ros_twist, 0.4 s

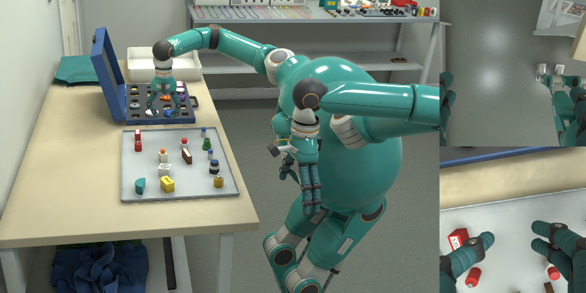R 469 -332 87, -1 -1 -100, -97 24 1, 41, tips 0 -30 146, 12 29 146, -12 29 147. L 325 425 211, 1 0 -100, 0 -100 0, 126, tips 0 75 145, 12 -74 147, -12 -74 147. Base. Camera 812 1285 827, -29 -84 -46, -95 31 4

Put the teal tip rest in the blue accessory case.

right_twist: {linear: {x: 0.122, y: 0.247, z: 0.000}, angular: {x: 0.01, y: 0.01, z: -0.08}}
right_gripper: {position: 0.041}
right_thumb: {thumb_x: 0.000, thumb_y: 0.000, thumb_z: 0.000}
right_index: {index_x: 0.000, index_y: 0.000, index_z: 0.000}
right_middle: {middle_x: 0.000, middle_y: 0.000, middle_z: 0.000}
left_twist: {linear: {x: 0.000, y: 0.000, z: 0.000}, angular: {x: 0.00, y: 0.00, z: 0.00}}
left_gripper: {position: 0.126}
left_thumb: {thumb_x: 0.000, thumb_y: 0.000, thumb_z: 0.000}
left_index: {index_x: 0.000, index_y: 0.000, index_z: 0.000}
left_middle: {middle_x: 0.000, middle_y: 0.000, middle_z: 0.000}
cmd_vel: {linear: {x: 0.000, y: 0.000}, angular: {z: 0.000}}
